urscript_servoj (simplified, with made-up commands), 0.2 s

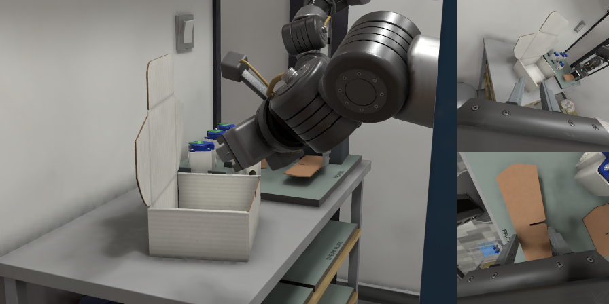R joints 85 50 -115 121 -66 -18 -89, 391 -329 54, 0 0 -100, 92 -40 0, 59. L joints 35 56 -25 97 -58 19 -108, 566 292 233, 38 -83 -40, -78 -53 35, 30. Torso joints 850. Base. Camera 573 1090 424, 1 -97 -24, -100 -1 0
right: servoj([1.4751, 0.8767, -2.0145, 2.1104, -1.1441, -0.3147, -1.5505])
right: rq_move(117)
left: servoj([0.6082, 0.9703, -0.4297, 1.6889, -1.0087, 0.3267, -1.8810])
left: rq_move(185)
set_torso([0.850])
set_base([0.000, 0.000, 0.0000])

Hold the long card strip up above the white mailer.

right: servoj([1.5640, 0.8730, -1.9811, 2.1933, -1.2215, -0.2606, -1.4873])
right: rq_move(129)
left: servoj([0.8026, 0.8768, -0.5911, 1.4447, -1.1706, 0.4373, -1.9841])
set_base([0.000, 0.000, -0.0003])
